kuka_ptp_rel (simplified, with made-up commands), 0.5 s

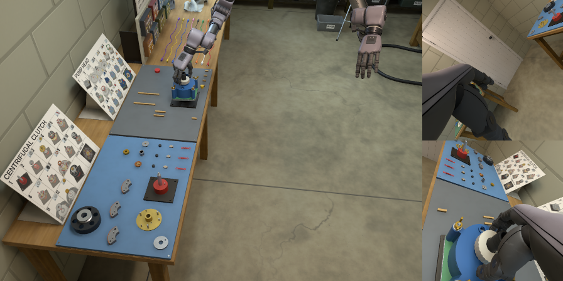R joints -10 22 102 1 -59 34, 430 -431 134, 0 -2 -100, 91 -41 1, 65, tips 15 7 124, 24 87 126, 5 87 125, -11 41 63, -27 38 58. L joints 11 34 126 25 -82 1, 522 387 407, 26 20 -94, -95 24 -21, 96, tips 15 12 123, 26 -105 124, 5 -106 125, -16 -106 122, -40 -102 103. Torso joints 738. Base. Camera 1867 171 1213, -68 -21 -70, -30 95 0

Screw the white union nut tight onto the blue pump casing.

R: PTP_REL {A1 4.59, A2 17.18, A3 -6.99, A4 59.48, A5 -0.72, A6 -72.58}
R: GRIP(63.7)
R: SET_thumb({thumb_x 0.0, thumb_y 1.0, thumb_z 0.0})
R: SET_ring({ring_x 0.1, ring_y -0.5, ring_z 1.0})
R: SET_little({little_x -0.1, little_y -0.3, little_z 0.9})
L: PTP_REL {A1 0.00, A2 0.08, A3 0.00, A4 0.05, A5 0.02, A6 0.03}
